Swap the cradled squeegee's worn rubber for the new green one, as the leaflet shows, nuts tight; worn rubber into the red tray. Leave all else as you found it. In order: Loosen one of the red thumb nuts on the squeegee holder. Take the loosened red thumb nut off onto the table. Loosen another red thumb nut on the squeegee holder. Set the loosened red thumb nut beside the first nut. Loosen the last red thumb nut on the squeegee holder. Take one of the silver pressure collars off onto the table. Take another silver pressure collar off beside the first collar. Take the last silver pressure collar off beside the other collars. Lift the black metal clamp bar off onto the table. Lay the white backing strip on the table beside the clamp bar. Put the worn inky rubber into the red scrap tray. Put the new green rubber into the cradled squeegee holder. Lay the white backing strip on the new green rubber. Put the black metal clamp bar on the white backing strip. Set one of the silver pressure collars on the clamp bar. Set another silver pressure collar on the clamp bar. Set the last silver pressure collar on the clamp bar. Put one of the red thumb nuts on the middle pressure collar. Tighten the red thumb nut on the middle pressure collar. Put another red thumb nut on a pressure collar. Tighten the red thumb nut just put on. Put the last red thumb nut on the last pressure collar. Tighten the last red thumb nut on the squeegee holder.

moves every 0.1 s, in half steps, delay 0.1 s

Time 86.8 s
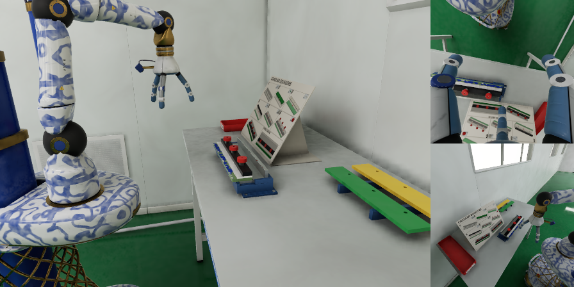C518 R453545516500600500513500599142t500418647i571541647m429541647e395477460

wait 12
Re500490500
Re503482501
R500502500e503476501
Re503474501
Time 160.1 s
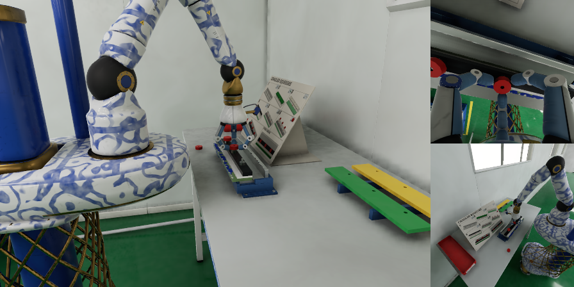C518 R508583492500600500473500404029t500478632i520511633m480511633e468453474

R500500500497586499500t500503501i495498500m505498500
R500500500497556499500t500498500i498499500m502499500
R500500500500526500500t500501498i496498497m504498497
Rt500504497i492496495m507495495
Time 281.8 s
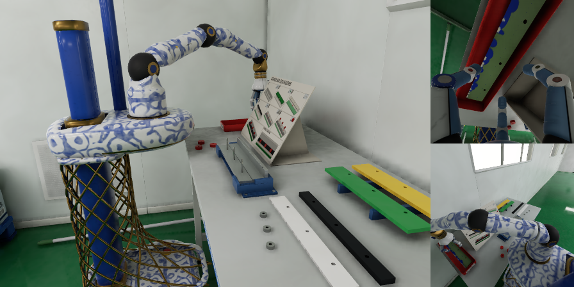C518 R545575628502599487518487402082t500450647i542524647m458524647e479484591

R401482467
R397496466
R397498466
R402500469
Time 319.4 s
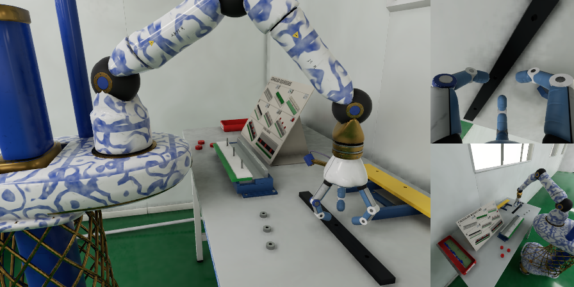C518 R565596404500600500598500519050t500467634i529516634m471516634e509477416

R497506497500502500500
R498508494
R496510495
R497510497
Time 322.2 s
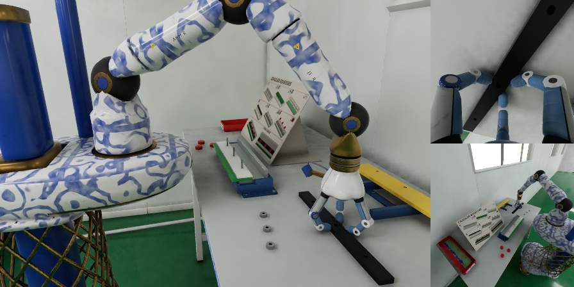C518 R564602403500600500599500517029t500474634i516513631m484513631e510480415

Ri495490495m506490494
R500500500m503490496
hold
hold
Rt500514492i497489496m503489496
hold
hold
Ri498489496m502488496
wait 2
R500490500
R500476500t500515491i499488496m500488496
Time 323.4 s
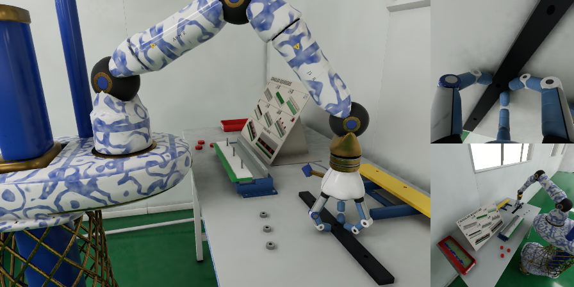C518 R564602403500600500599500517026t500474634i514513630m487513630e510480415

R502450499
R500426500
R491408512
R483404529i500488497m500488497
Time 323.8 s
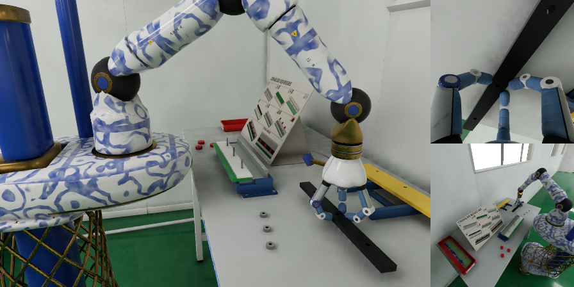C518 R564591403500600500599500517026t500474634i514513630m487513631e505471417

R471426557
R459454582
R451478596i501488496m499487496
R446490599
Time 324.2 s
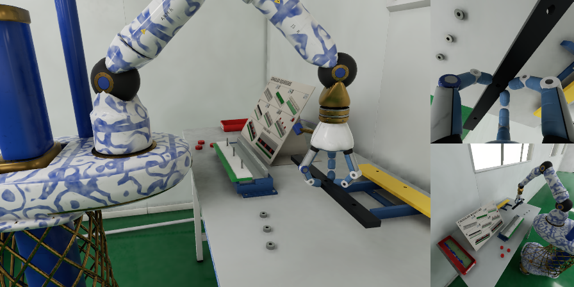C518 R557577416501600500599499517026t500474634i514513631m487513631e496459426

R447498601
R448498601501498502500t500515493i494492494m506492494
R448498599
R448496599
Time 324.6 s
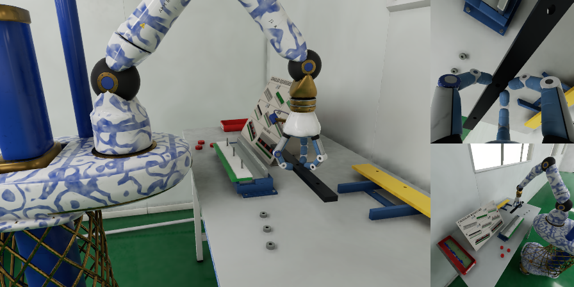C518 R546577437500600499598500518026t500474634i513513631m487513631e491454436

R448498599
R448498599
R448498599
R446496599
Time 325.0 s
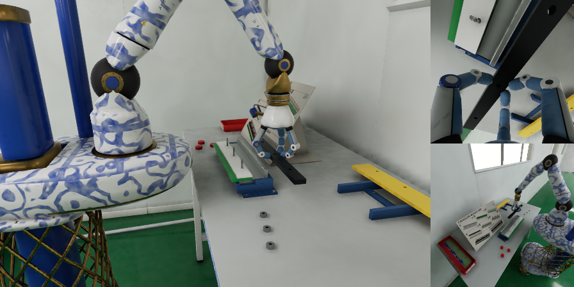C518 R534577458500600499598500518026t500474634i513514630m488514631e485451447

R446498599
R448498599
R452498593
R458498580502498499500t500513492i495490494m504490494
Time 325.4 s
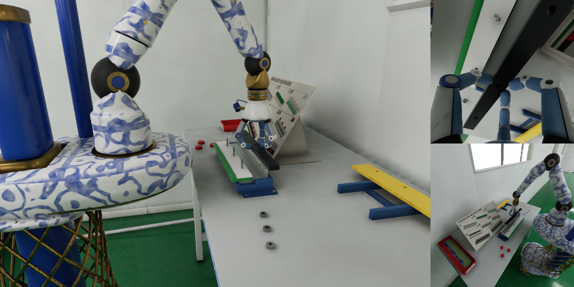C518 R523577479500600499598500518026t500474634i513514630m488514631e480450457

R470504555
R483510529
R493508511
hold
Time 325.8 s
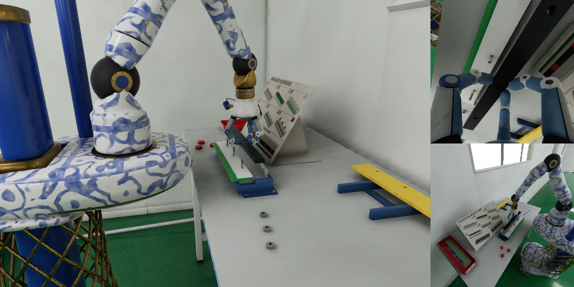C518 R518579490500600500598500519025t500474634i513513630m488513630e479451462

hold
hold
R492498501
R480498505499500498500
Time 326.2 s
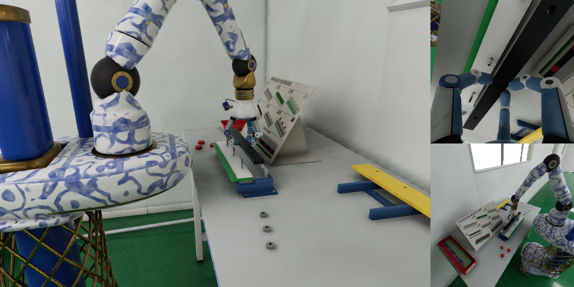C518 R517579490500600500598500519025t500474634i513513630m488513630e479451461

R467498509498500494500
R462498511497500492500
R471504508
R484510503
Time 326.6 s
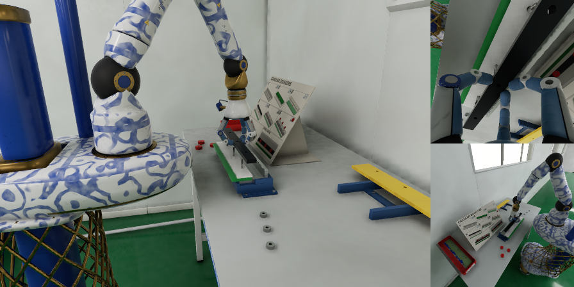C518 R511579491504600499598496519025t500474634i513513630m488513630e474449464

R496508501
hold
hold
Rt500514492i496489495m503489495
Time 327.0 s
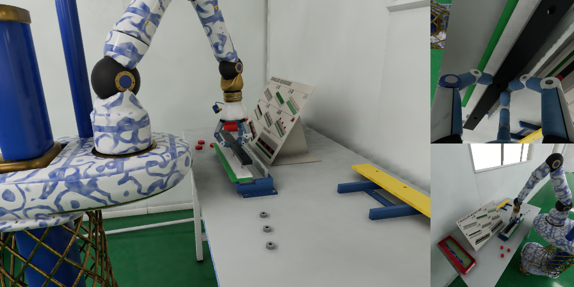C518 R510581492504600499598496519025t500474634i513513630m488513630e474450465

hold
R498502501
R498506501
R500508500
R500508500i495491494m505491494
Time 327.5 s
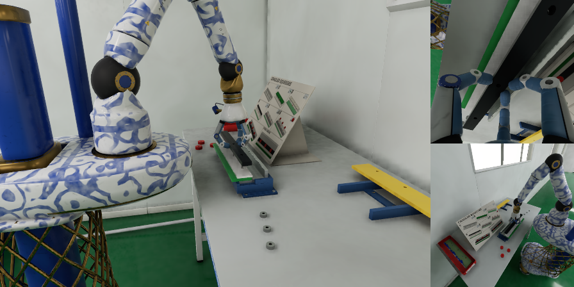C518 R510582492504600499598496519025t500474634i513513630m488513630e475450466

R499508498
R499508498
R500508500
R500508500
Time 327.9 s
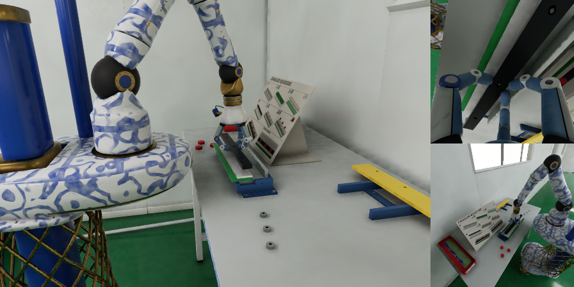C518 R510584492504600499598496519025t500474634i512513630m488513630e476452467

R500508500
R499508498
R500508500
R498508501
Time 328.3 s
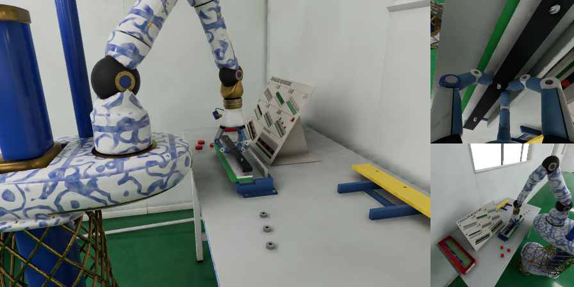C518 R510587492504600499598496519025t500474634i512513630m488513630e477453468

R498508501
R499508498
R499508498
R500508500
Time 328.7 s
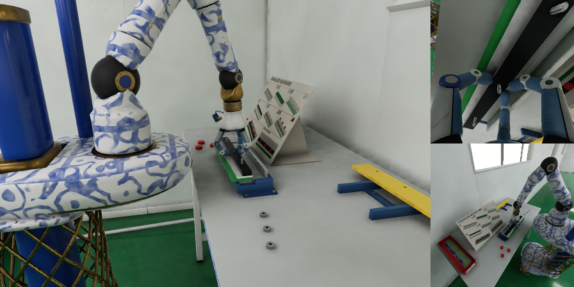C518 R510589492504600499598496519025t500474634i512514630m488513630e478454469

R500506500
R500498500
hold
hold
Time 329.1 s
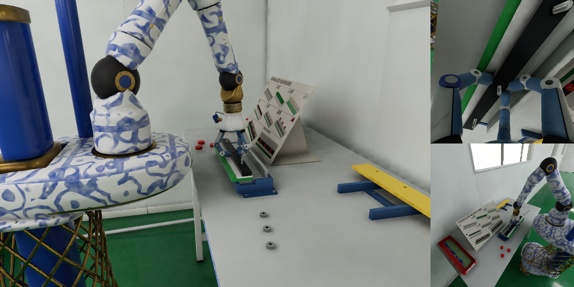C518 R510589492504600499598496519025t500475633i512514630m488514630e479454469

hold
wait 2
Rt500512494i495494496m505494496
R500502500t500506497i498496498m502496498
Rt500499500i501500500m499500500
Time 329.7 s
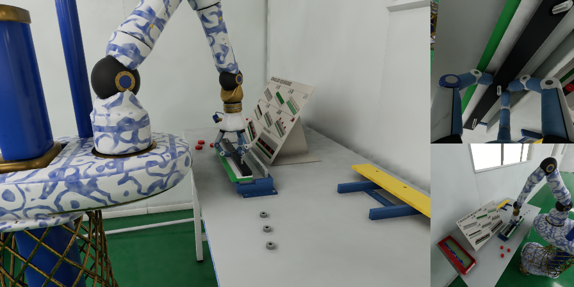C518 R510589492504600499598496519025t500475633i512514629m489514630e479454470

R500500500
R500498500t500498500i502501500m498501500
Rt500498500i503501500m497501500
R500496500t500496499i504502500m496502500
R500494500t500493501i512503503m488503503
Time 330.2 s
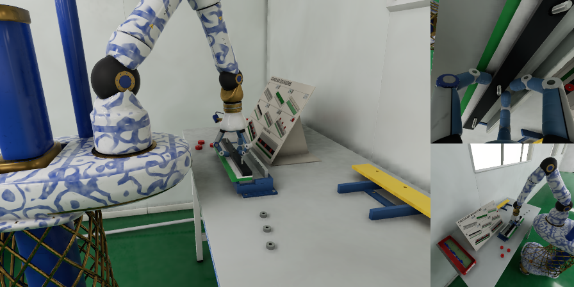C518 R510589492504600499598496519032t500471633i515516630m486516630e479454469

R499484498t500495501i512502504m487502504
R501470496t500501499i503495502m497495502
R502448482t500506499
R506434462t500505499
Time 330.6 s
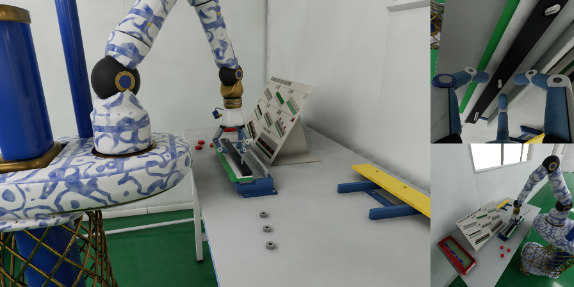C518 R510583490504600499598496519039t500469633i522513633m478513633e475450465

R513448430
R517474403499502503500t500505499
R519490390t500503499i498499499m502499499
R520496387499500503500t500505498i493497497m506496497
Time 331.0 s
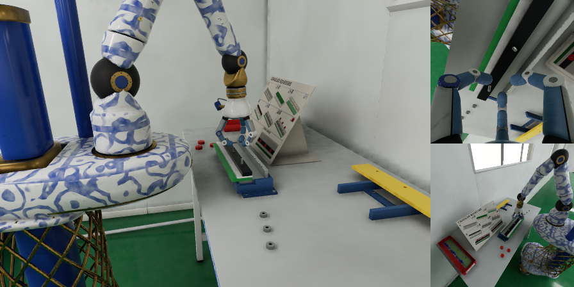C518 R513575472503600499598497518032t500475632i520511632m480511632e472444452

R520498387499500503500t500500501i499500500m501500500
R520500387499500503500t500504499i496498498m504498498
R520500387499500503500t500500501i503502502m496502502
R519500385
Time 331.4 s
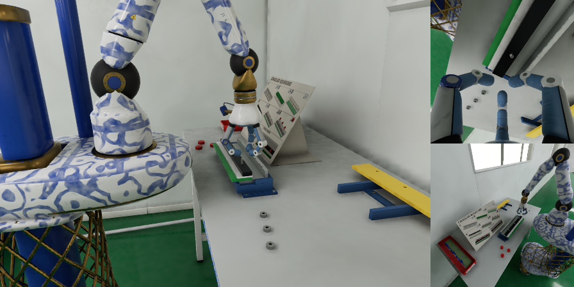C518 R517575448502600499598499518025t500478632i517510631m483510631e474444441

R520504387499500503500
R519512390i502501501
R514536402
R512562419500500500500
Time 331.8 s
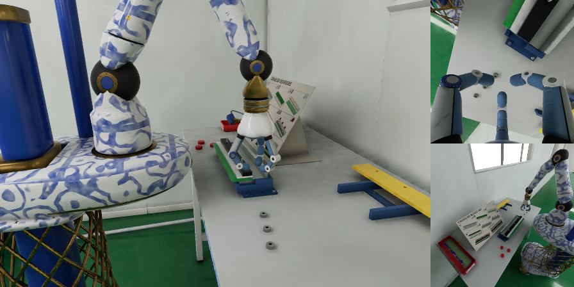C518 R521579425500600500598500518031t500476633i520512633m480511633e480446430

R509582448
R506586475
R502566493
R500542500
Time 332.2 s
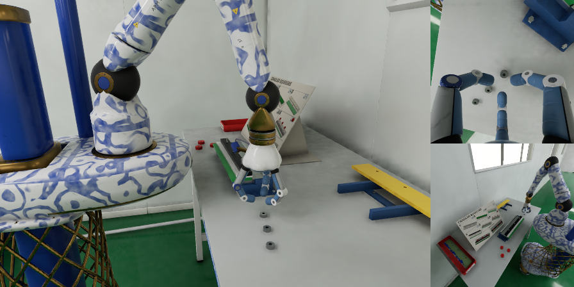C518 R523595418500600500598500518031t500476633i520512633m479511633e493457423

R498520501
hold
hold
hold
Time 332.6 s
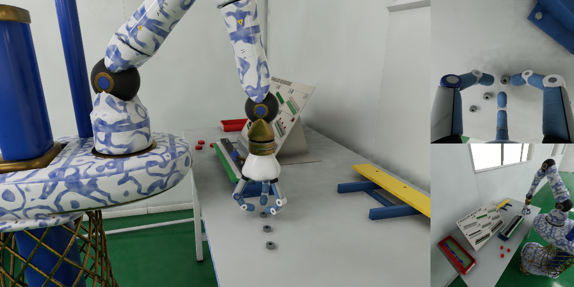C518 R522598418500600500598500518031t500476633i520512633m479511633e495459423

hold
hold
R501500502
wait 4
R503502501
R503506501
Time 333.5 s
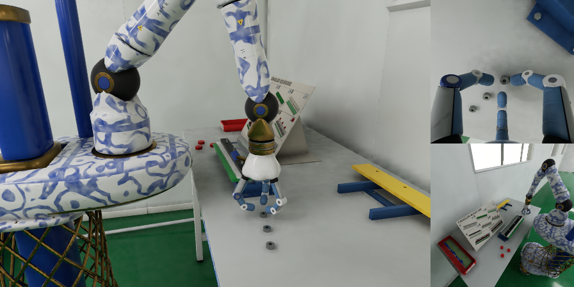C518 R523598418500600500598500518031t500476633i520512633m479511633e496459423

R502508499
R502510499
R502510499
R500510500
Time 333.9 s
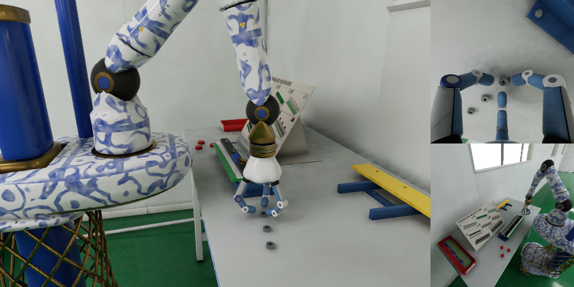C518 R523600418500600500598500518031t500476633i520512633m479511633e497461423

R500510500
R500510500
R500510500
R500510500
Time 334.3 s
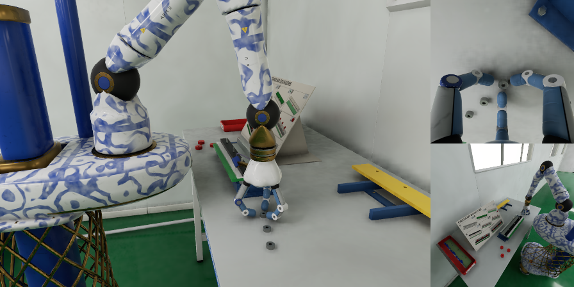C518 R523602418500600500598500518031t500476633i520512633m479511633e499462422

R500510500
R500510500
R500500500
hold
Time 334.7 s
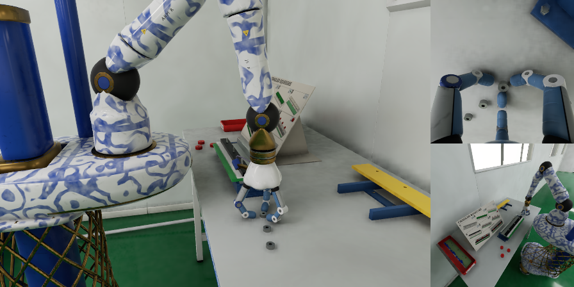C518 R523603418500600500598500518031t500476632i520512632m479511632e500463422

hold
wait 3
R500498500t500503500i498498500m503499500
Rt500506500i496497500m504498500
R500498500m504498500
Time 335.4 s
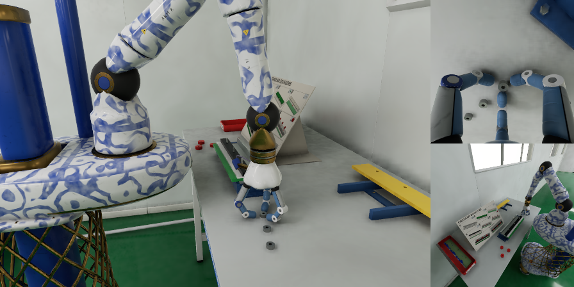C518 R523603418500600500598500518026t500479633i519511633m481511633e499463422

Rt500504500i496498500m504498500
Rt500503500i496498500m504498500
Rt500503500i496498500m504497500
Rt500504500i496498500m504497500
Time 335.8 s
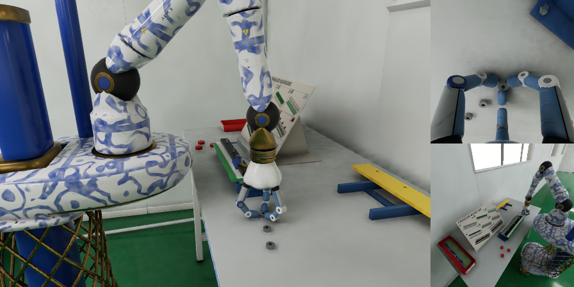C518 R523603418500600500598500518016t500484633i514508633m486508633e499463422

Rt500504500i496498500m505497500
Rt500500499i498499499m502499499
Rt500502498i495497496m505497496
Rt500505496i492495493m508496493
Rt500506496i491495493m509495493
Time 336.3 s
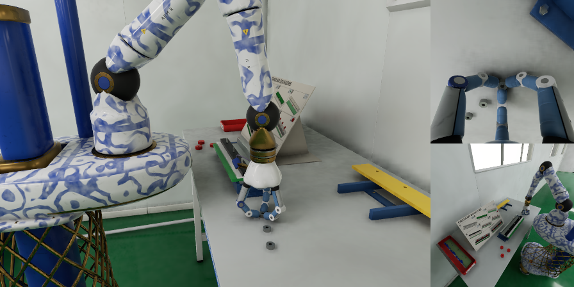C518 R523603418500600500598500518013t500485632i513507632m487507633e499463422

R500498500i492496494m509496494
R500488500
R500472500
R500448500
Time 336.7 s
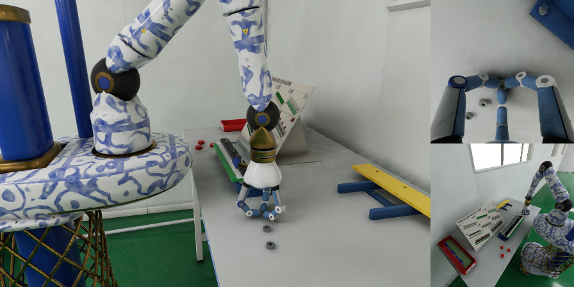C518 R523601418500600500598500518012t500486632i513506632m488507632e497461423

R501426502
R500410511
R496406525
R491418552
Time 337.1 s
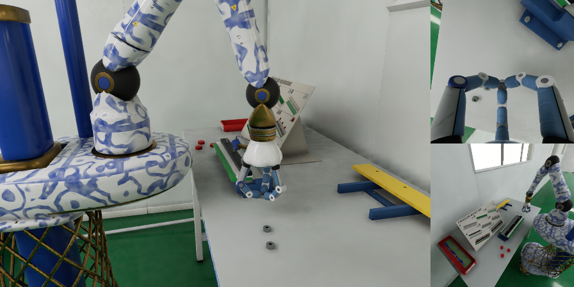C518 R523585419501600500598499518012t500486632i513506632m488507632e484449427

R485440577
R482466595
R481486602
R479496605501500502500
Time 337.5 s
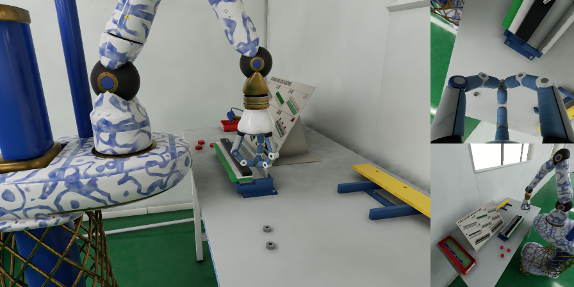C518 R520574436501600499598499518012t500486632i513506632m488507632e475443436

R478500607i491497494m508495494
R478500607
R480500607
R479500605
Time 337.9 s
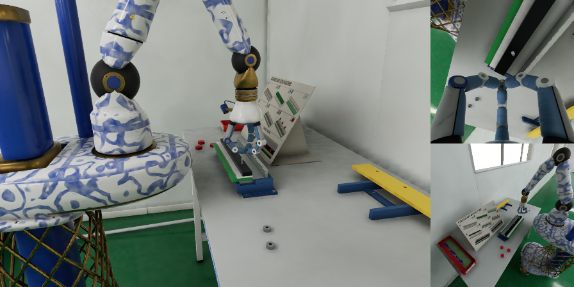C518 R515574459500600499598500518012t500486632i512507632m488507632e473443446

R479500605
R479500605
R479500605
R479498605
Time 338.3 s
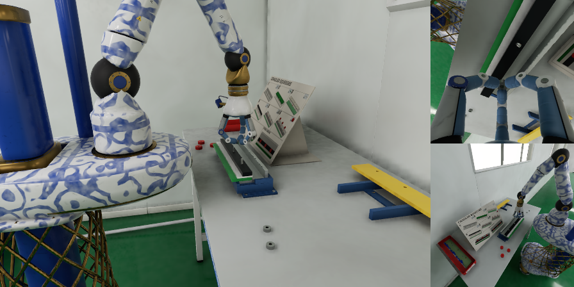C518 R511574481500600499598500518012t500486632i512507632m488507632e472445457

R479500605
R479500605
R479500605
R481500596
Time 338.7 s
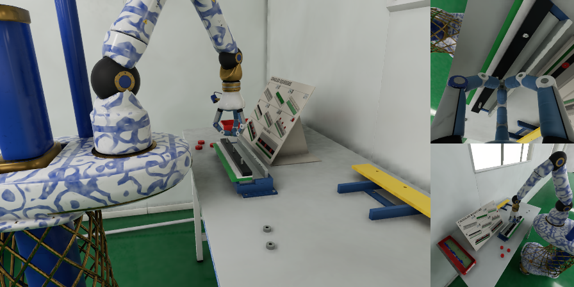C518 R506574503500600499598500518012t500486632i512507632m488507632e471449467

R482502582
R489510555
R495516527
R499512509
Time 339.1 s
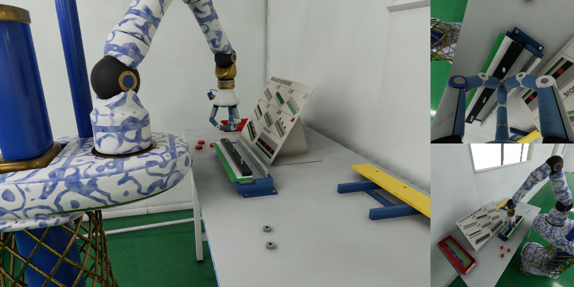C518 R503575518500600499598501518012t500486632i512507632m488507632e471453475

hold
hold
R501498497502500499500
hold
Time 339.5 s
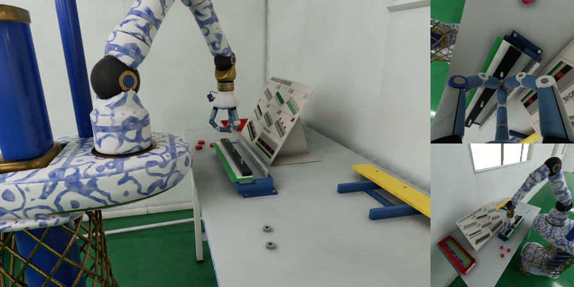C518 R503576519500600499598500519012t500486632i512507632m487507632e472453475

R500500500
hold
R500502500
R501504497
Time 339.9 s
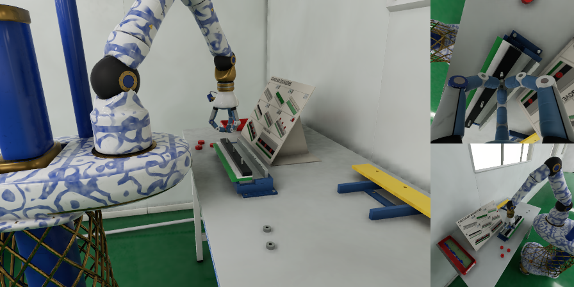C518 R503576519500600500598500518012t500486632i512507632m487507632e472453475

R501506497
R501508497
R501510497
R501510497
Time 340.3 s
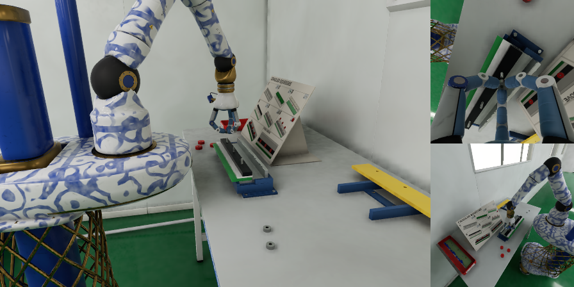C518 R503578518500600500598500518012t500486632i512507632m487507632e472454475

R500510500
R500510500
R500510500
R500510500
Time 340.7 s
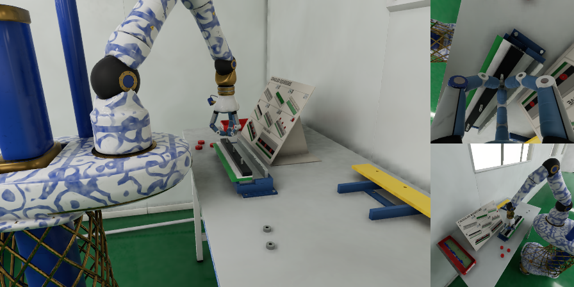C518 R503580518500600500598500518012t500486632i512507632m487507632e473455476

R500510500
R500510500
R499510498
R499512498
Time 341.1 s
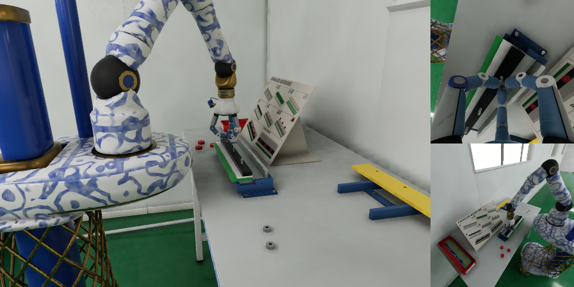C518 R504582518500600500598500518012t500486631i512507632m487507632e474456477

R500500500
R500496500
hold
hold
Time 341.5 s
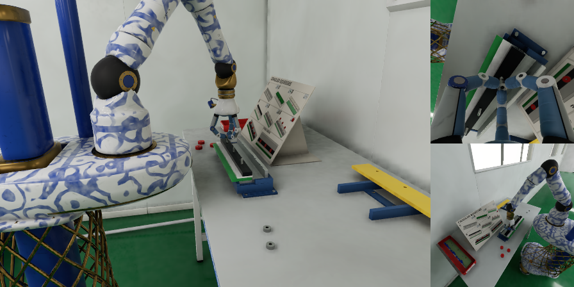C518 R503582518500600500598500518012t500486631i512507631m487506632e474456477

hold
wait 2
R499500498
hold
R502500499
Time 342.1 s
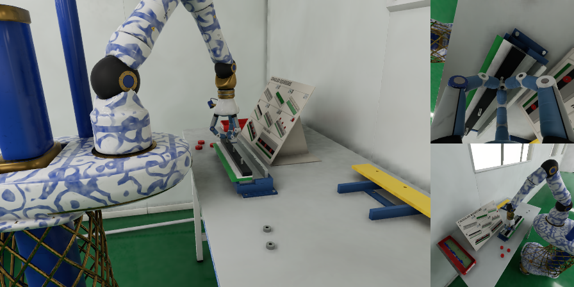C518 R503582518500600500598500518012t500486631i512507631m487506632e474456477

R503500501
hold
R499500503
R497500503
